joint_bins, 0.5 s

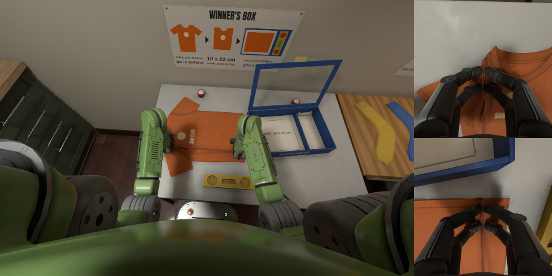R joints -12 -34 66 61 143 113 -24, 408 -127 14, 1 0 -100, -100 0 -1, 0, tips 18 -8 145, 18 8 144, -18 9 144, -18 -8 144. L joints 4 -22 39 84 136 126 -49, 409 219 15, 0 0 -100, 100 -1 0, 1, tips 19 9 145, 18 -8 145, -18 -8 145, -18 8 144. Torso joints 763. Base. Camera 93 4 789, 44 3 -90, 7 -100 0

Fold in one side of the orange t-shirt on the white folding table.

129 129 134 127 123 137 123 0 128 131 125 128 124 124 128 125 123 128 131 124 128 129 135 127 122 138 121 0 128 125 125 128 132 124 128 132 124 128 124 124 128 128 128 128
